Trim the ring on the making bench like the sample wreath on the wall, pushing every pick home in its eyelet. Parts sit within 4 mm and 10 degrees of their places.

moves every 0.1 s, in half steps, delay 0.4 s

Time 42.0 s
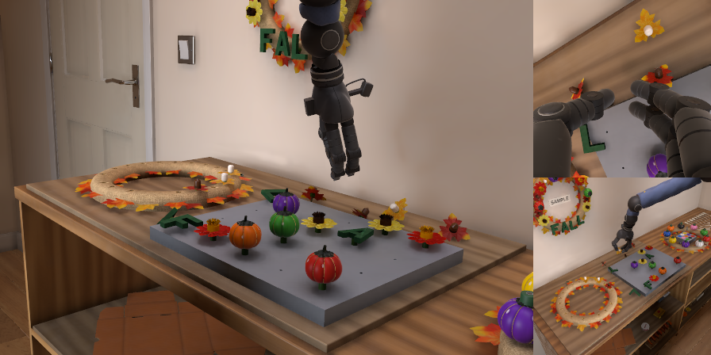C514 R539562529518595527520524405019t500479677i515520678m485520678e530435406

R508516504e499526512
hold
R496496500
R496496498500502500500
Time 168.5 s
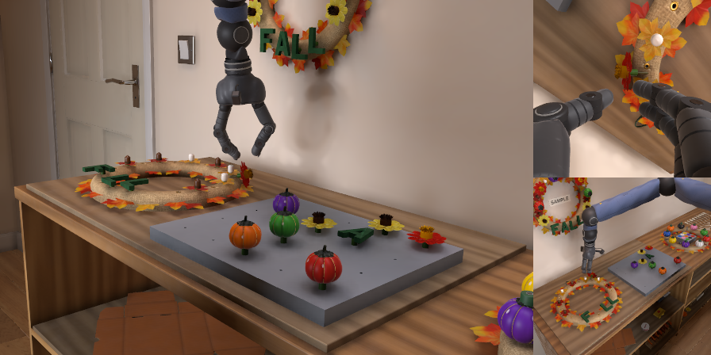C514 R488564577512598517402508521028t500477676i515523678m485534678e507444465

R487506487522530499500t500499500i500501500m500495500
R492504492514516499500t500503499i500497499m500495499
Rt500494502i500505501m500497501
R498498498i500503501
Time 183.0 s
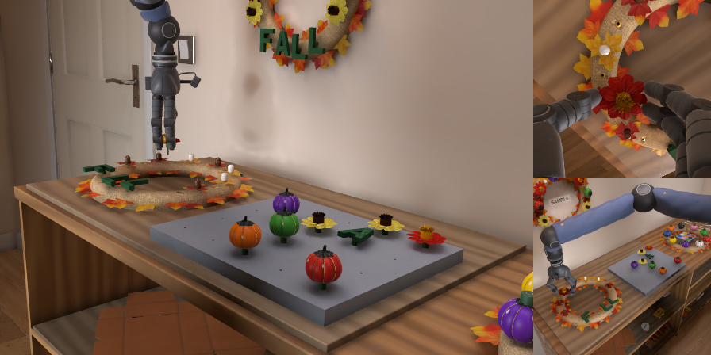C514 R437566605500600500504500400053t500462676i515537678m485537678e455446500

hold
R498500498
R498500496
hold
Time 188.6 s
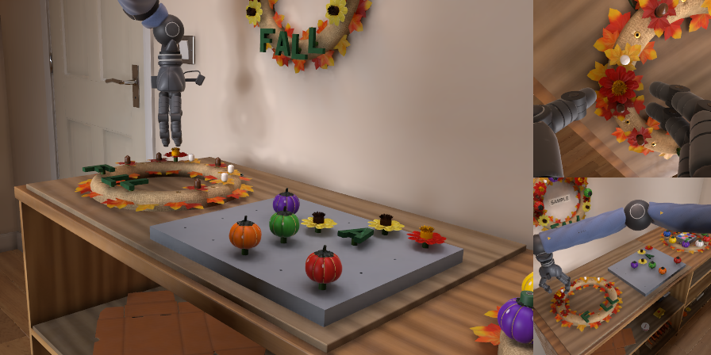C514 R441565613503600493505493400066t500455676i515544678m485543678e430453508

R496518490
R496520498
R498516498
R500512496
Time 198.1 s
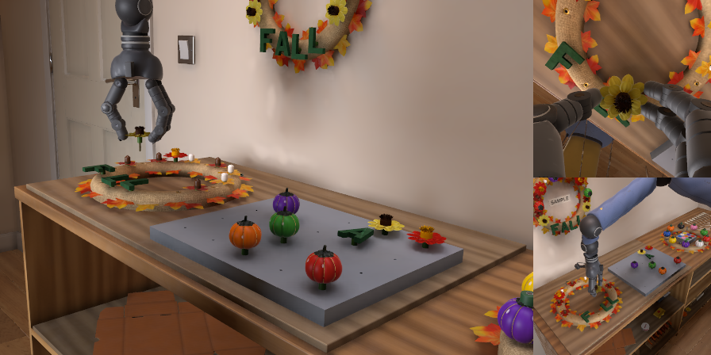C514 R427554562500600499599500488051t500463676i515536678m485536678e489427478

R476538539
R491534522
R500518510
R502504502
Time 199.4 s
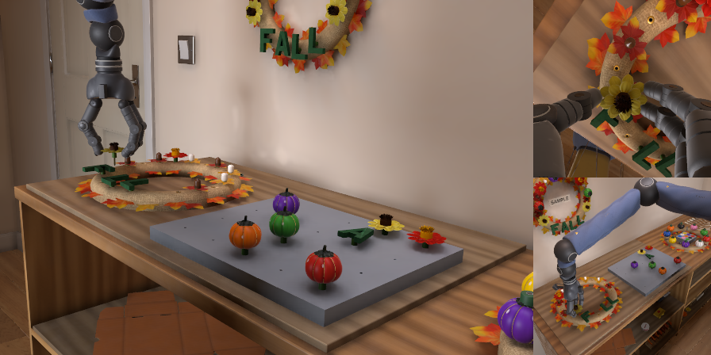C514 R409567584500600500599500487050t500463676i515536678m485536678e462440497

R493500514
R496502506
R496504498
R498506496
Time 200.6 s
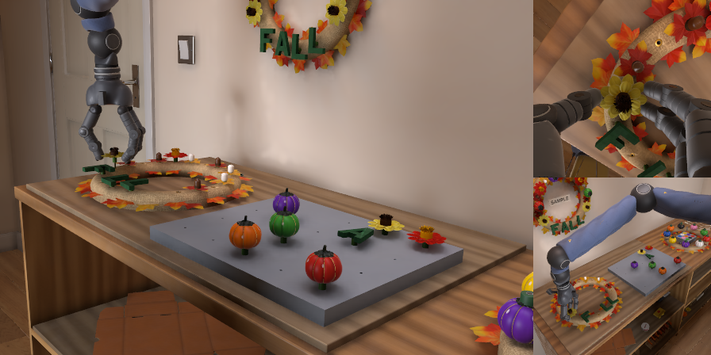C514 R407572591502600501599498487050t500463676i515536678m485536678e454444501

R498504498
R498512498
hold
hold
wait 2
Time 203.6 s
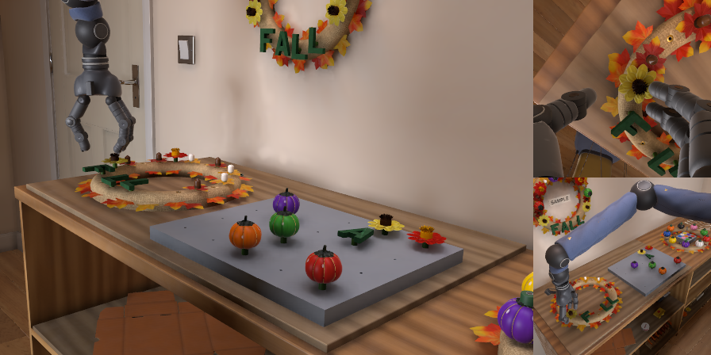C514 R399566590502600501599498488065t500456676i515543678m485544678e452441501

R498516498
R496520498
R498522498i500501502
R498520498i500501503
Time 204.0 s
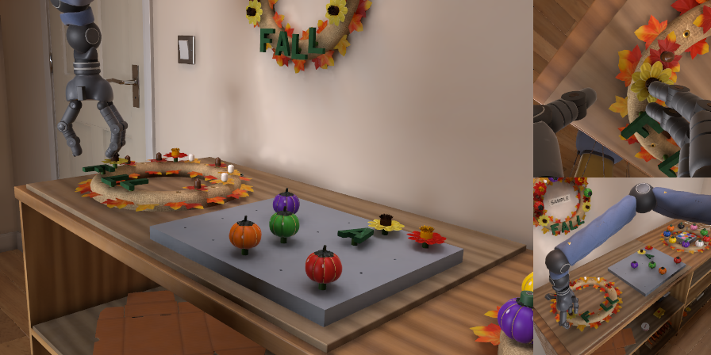C514 R396569589503600501599498487065t500456676i515543677m485544678e450443502

hold
Ri500501504
hold
R498512498t500498501i500503505m500501500
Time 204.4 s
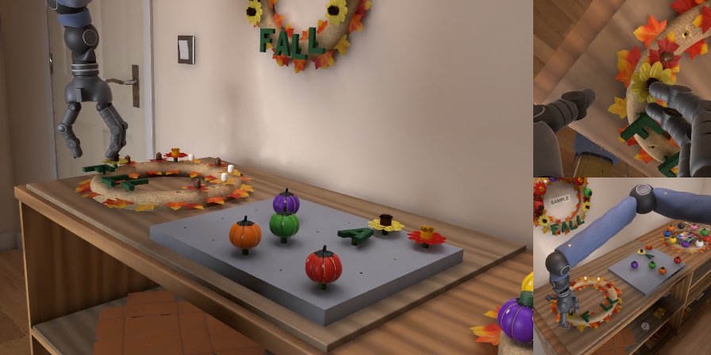C514 R396570589505600501599496487065t500456676i515543676m485544678e448443503

R498502498
R498490498i500504504
R498480498i500504503
R508468492500504506500i500504501e522482491
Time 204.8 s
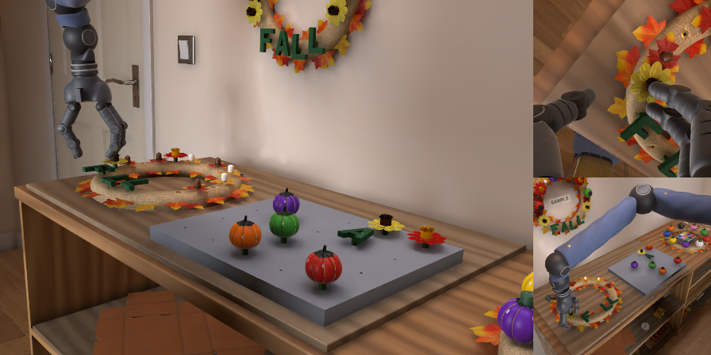C514 R396570589506600501599495487065t500456676i515543676m485544678e447443503

R523460481500510504500i500499498
R548462464500518502500
R573468446500526502500i500498498
R593472435500534502500
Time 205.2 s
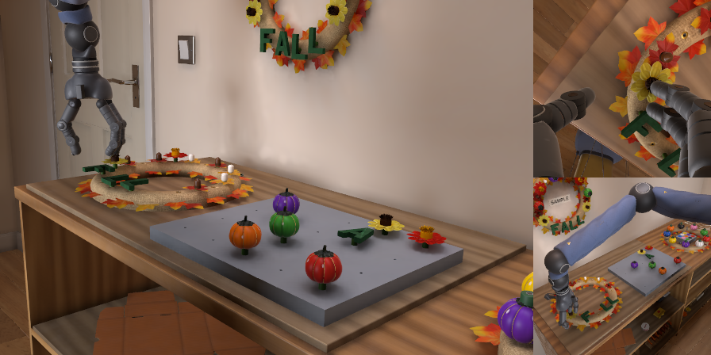C514 R396567589503600501599497487069t500454677i515547681m485544678e449442502

R607478427500540502500i500500499
R612484422500546502500e607478433
R614486420500550500500e597468429
R608486423500552500500e595486427
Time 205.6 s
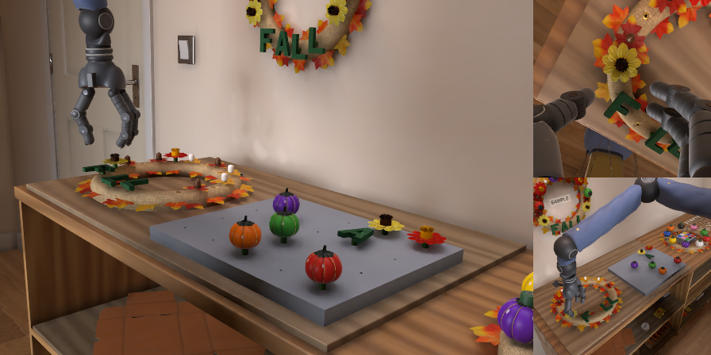C514 R408560581502600501596498472068t500453677i515545679m485544678e462436496

R610490423500554500500e596504423
R610494425498556502500e592510419
R612494422500558502500e590512414
R610494423500560500500e580502412
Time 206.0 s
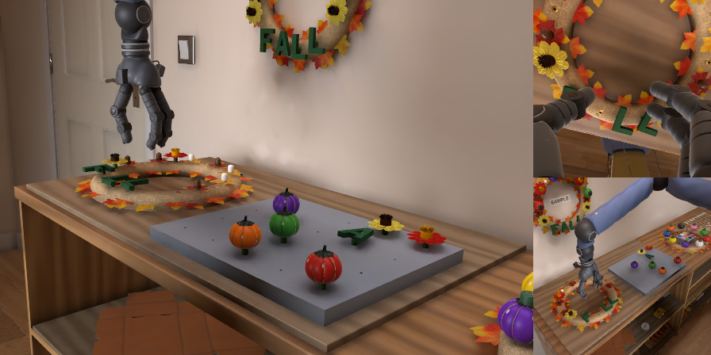C514 R433557564502600502581499441068t500454677i515545678m485544678e486431481

R610494423500560500500e566484415
R612496422500562500500e564488411
R608496425500562502500e564508409
R612500422500564502500e563518403
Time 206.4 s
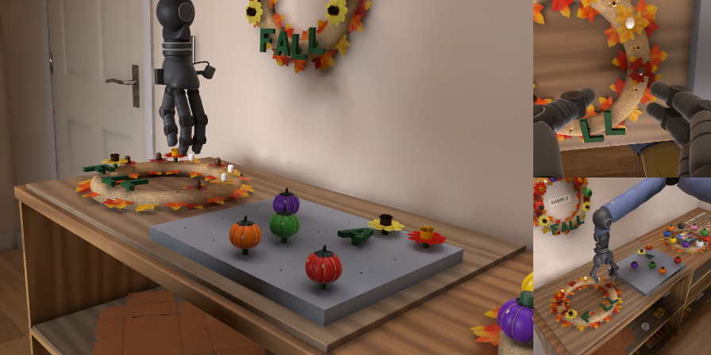C514 R457556548501600501549501413069t500454677i515545678m485544678e507431462

R610500423500562500500e557518403
R610500423500562500500e551520403
R608500425500560500500e545524406
R610502423500560500500e541524404
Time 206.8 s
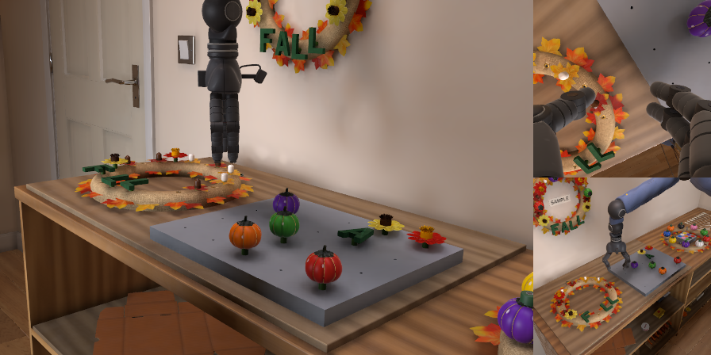C514 R482555532501600501504501400069t500454677i515545678m485544678e522429441

R608504423500558500500e535522406
R610506423500558500500e530522410
R612508422500556500500e526522411
R610508423500552500500
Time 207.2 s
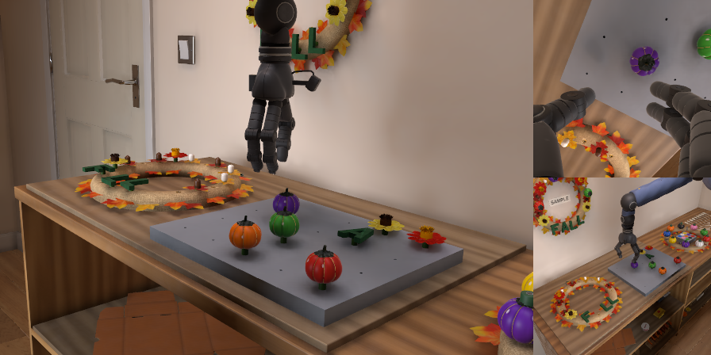C514 R506556515501600501459501409069t500454677i515545678m485544678e534433419

R608510423498550500500
R608514425498548498500
R607518427500544498500e511524435
R595522433500538498500e507520446
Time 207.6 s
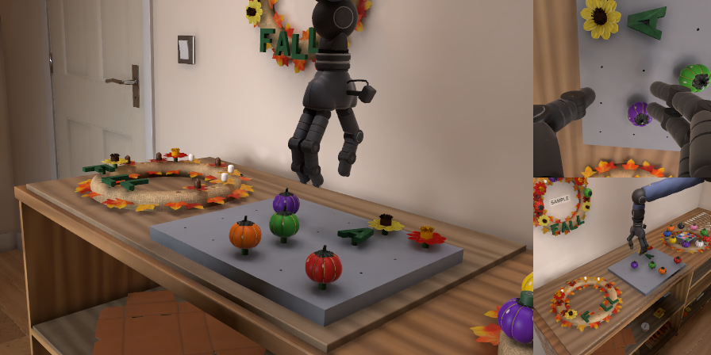C514 R531558499500600501425500434069t500454677i515545678m485544678e541437398

R579526442500530498500e504518464
R558528459500522498500
R537528474500516498500
R517522485500508498500
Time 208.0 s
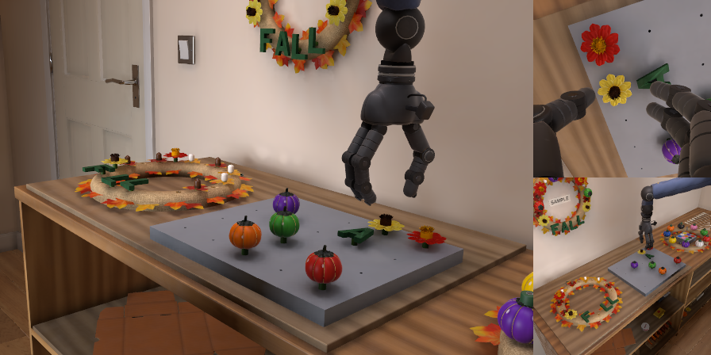C514 R555562483499600500407499463069t500454677i515545678m485544678e544442381

hold
hold
hold
hold
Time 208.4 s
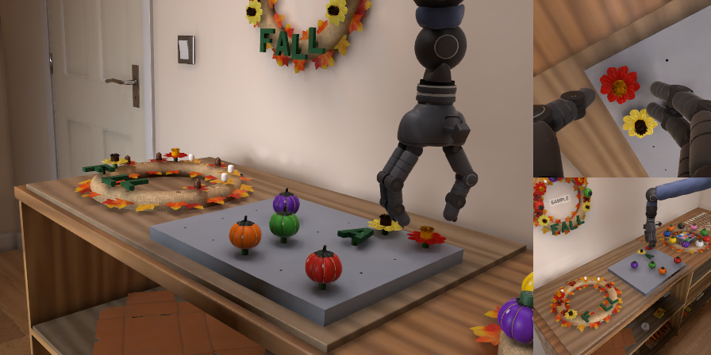C514 R566569475500600500402499478069t500454677i515545678m485544678e545446375

hold
hold
R496496500
hold
hold
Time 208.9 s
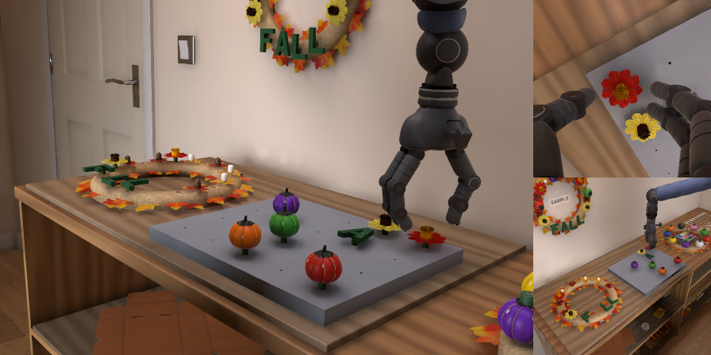C514 R567569475500600500402500478069t500454677i515545678m485544678e545446374

hold
R498508500
R500522500
R500530500500498500500
R498528500
R498520500
R498512498
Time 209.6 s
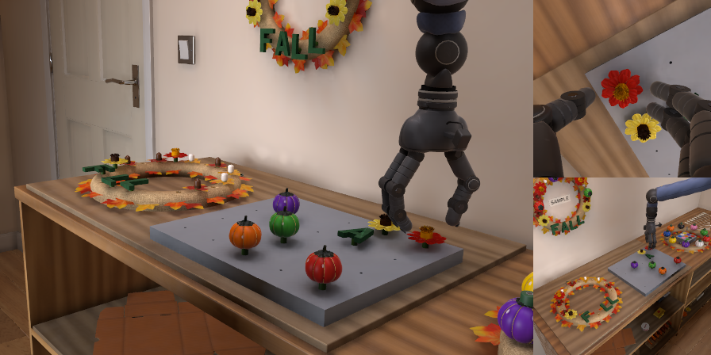C514 R567571475500600500402500478069t500454677i515545678m485544678e545447375

hold
R496498498
hold
hold
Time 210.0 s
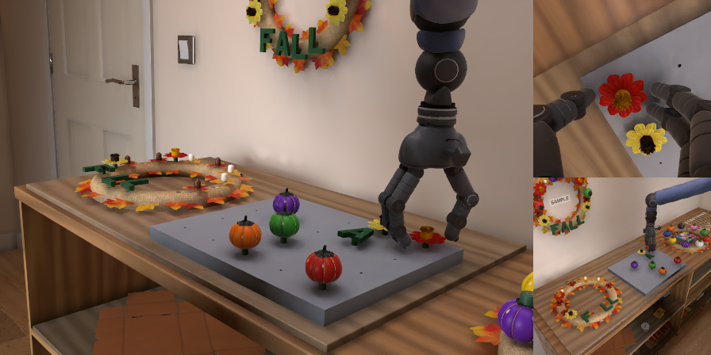C514 R567577475500600500403500478069t500454677i515545678m485544678e545449376

R498496500t500504500i500496500m500496500
Rt500505500i500495500m500495500
Rt500505499i500495500m500495500
Rt500506499i500495500m500495500
Rt500505500i500495500m500495500
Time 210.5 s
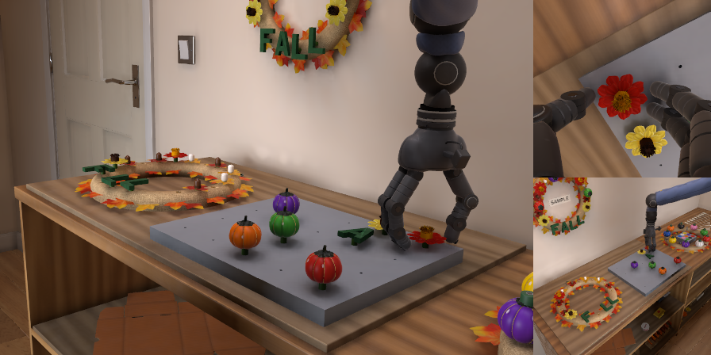C514 R567577475500600500403500478069t500454677i515545678m485544678e545450376

Rt500502500i500499500m500498500
Rt500501500i500499500
Rt500503500i500499500m500498500
hold
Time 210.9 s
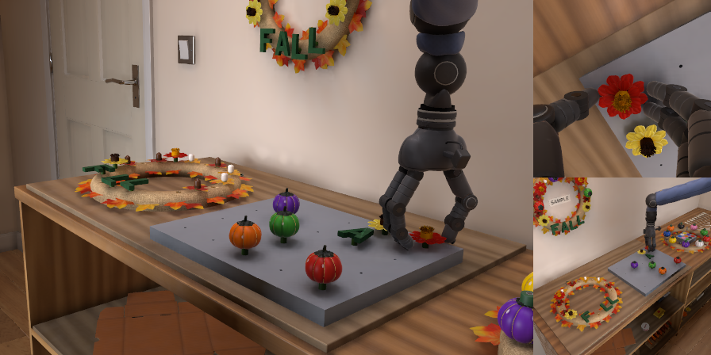C514 R567577475500600500403500478058t500459676i515540678m485539678e545450376

hold
R498494498
R496486498i500499500
R496474500
R496464500
R496458500i500498499m500497499
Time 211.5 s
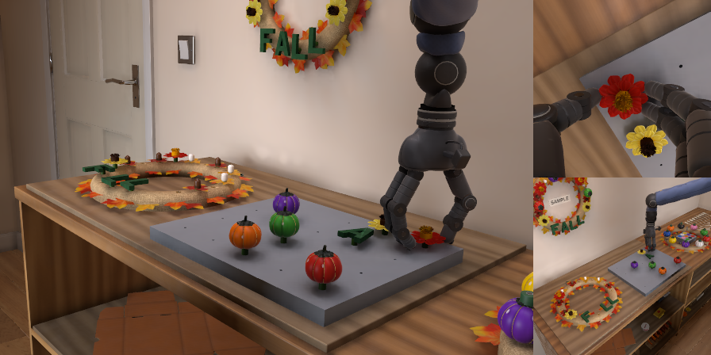C514 R567577475500600500403500478053t500462677i515537678m485537678e545450376

R488454509e498484508
R479450523e497478522
R460452546e496482540
R445454569e493482562
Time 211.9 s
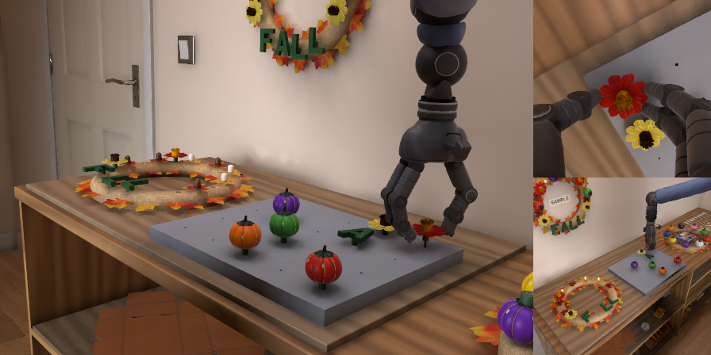C514 R567573475500600500403500478052t500462677i515537678m485537678e545448375

R430460588e490482581
R423466596e486486591
R417474602e479472603
R417480600e473466605
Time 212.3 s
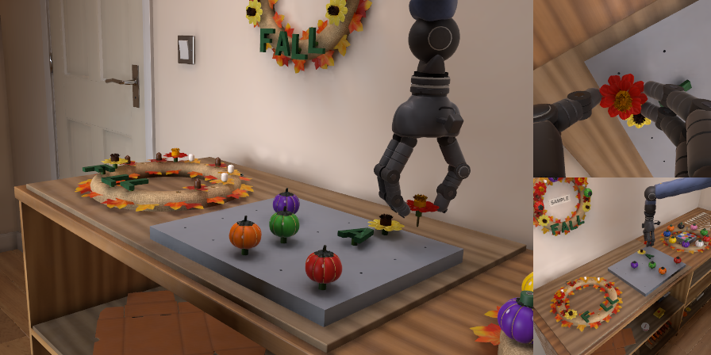C514 R563564480500600500403500477051t500462677i515536677m485536678e544444378

R419480600e471478602
R419484600e469494602
R419490600e465502604
R417492602e461504602
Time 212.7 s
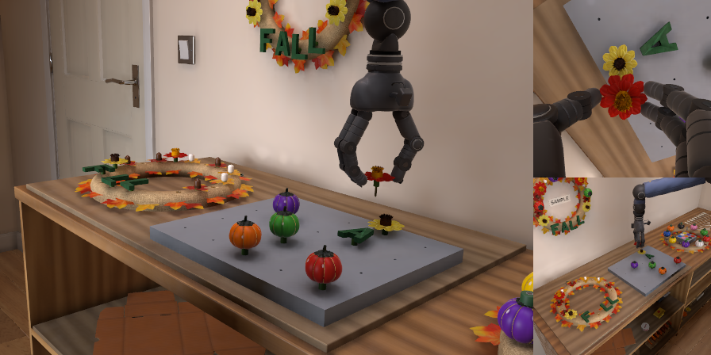C514 R547557500500600500403500478051t500462677i515536677m485536678e541438397

R417492602t500503499i500499501m500499500e455506604
R417496600e451510603
R419498600e447510599
R417500602e439514603
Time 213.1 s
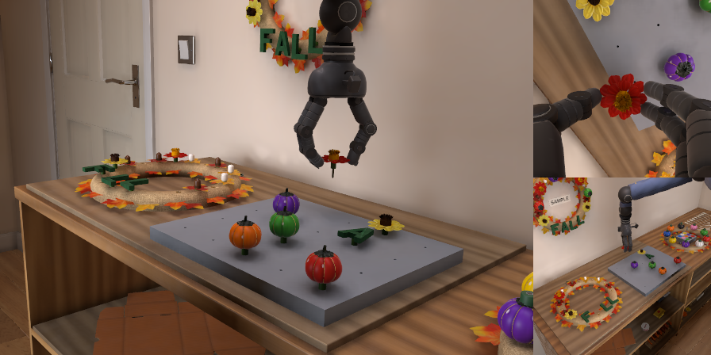C514 R530555522500600499403500478051t500462677i515536677m485535678e534434419

R419502600t500501500e435520601
R417508600m500499500e429522600
R419510600i500499500e425524596
R424514594e422528590
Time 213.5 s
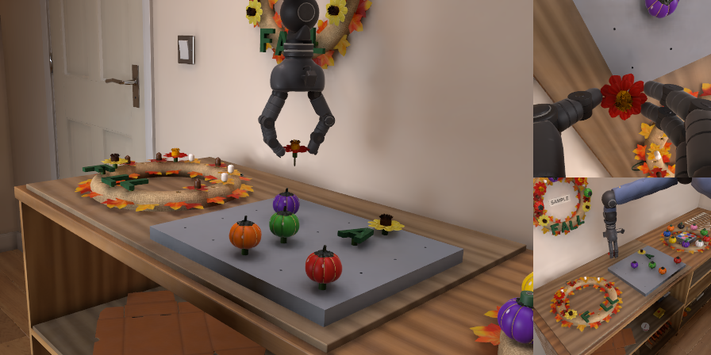C514 R513555544500600499403499478050t500463676i515537678m485536678e524435441

R436518577e430528576
R445522563t500501500
R464524542
R479526523
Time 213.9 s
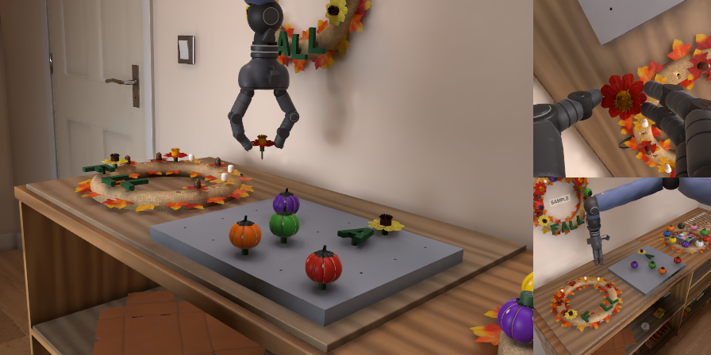C514 R496557566499600499403499478050t500463677i515536678m485536678e508438463

R491514510
Rt500500499
hold
R498496496502502498500
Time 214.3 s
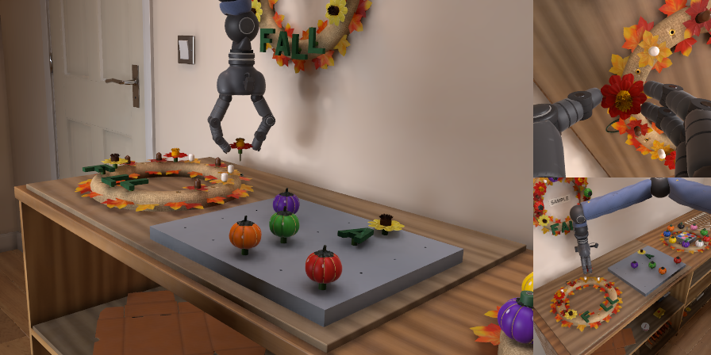C514 R484562580499600499403499478050t500463677i515536678m485536678e495443476

R498498498t500501500
Rt500502500
hold
hold
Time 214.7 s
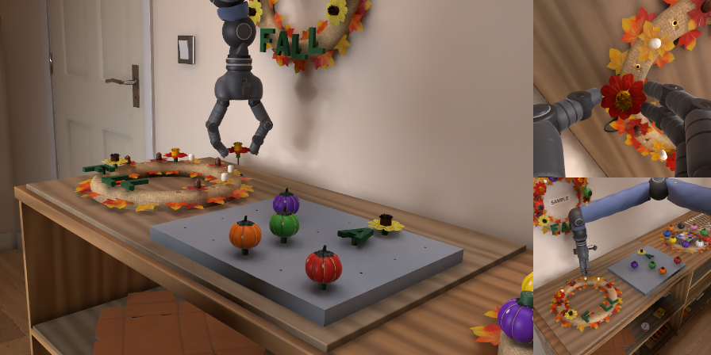C514 R483565582500600499403499478051t500463676i515536678m485536678e494445478

Ri500499499
R498496496
hold
Rm500498500
hold
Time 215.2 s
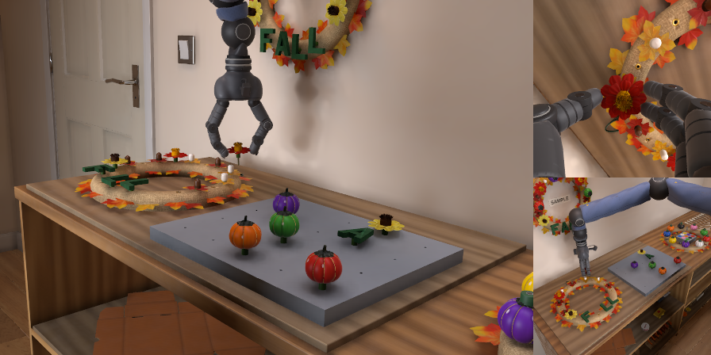C514 R484565582500600500402500478050t500463676i515536678m485536678e494445477

Ri500499500
R494500492m500499500
R489504479498500502500
R484508469496500504500
R482510463494500504500
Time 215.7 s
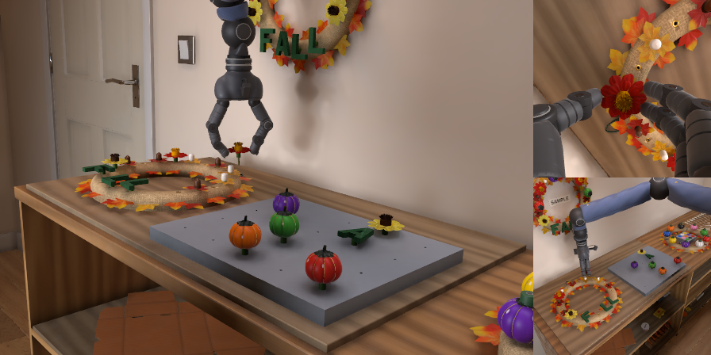C514 R484565581500600500402500478050t500463676i515536678m485535678e495445477

R484508467
R487506477496500500500
R491506486
R494508496
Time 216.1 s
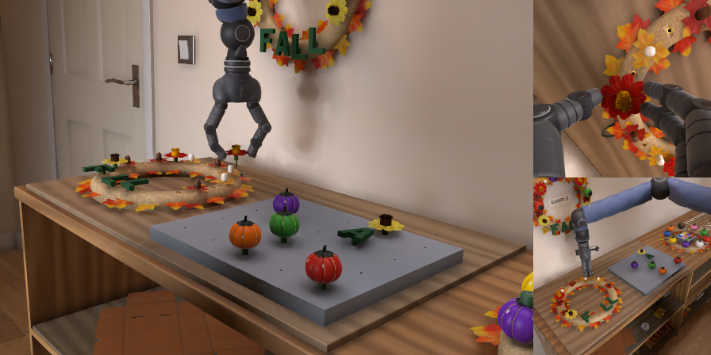C514 R482566578499600499402499479050t500463676i515536678m485535678e497445475

R496510500
R496508502
R498508502
R498508500
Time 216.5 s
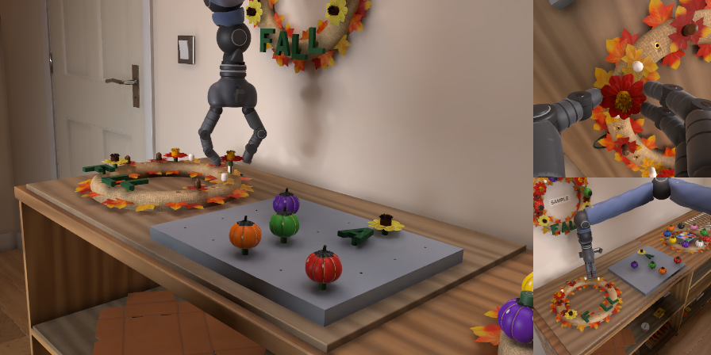C514 R480568572498600496402497478049t500463676i515536678m485535678e499446473

R496508498
hold
hold
hold
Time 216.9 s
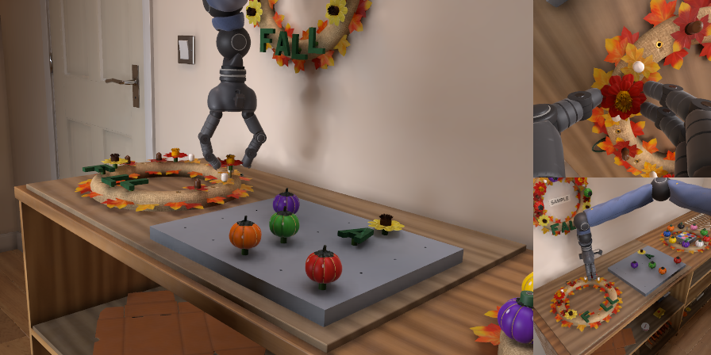C514 R480571573498600496402497478049t500463676i515536678m485535678e498448474

R498504498
R498512500
hold
hold
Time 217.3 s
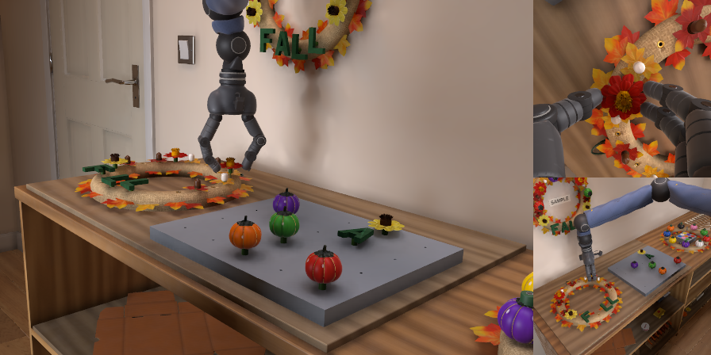C514 R480572573498600496402497479049t500463676i515536678m485535678e498449474

hold
hold
hold
Rt500501500i500500501
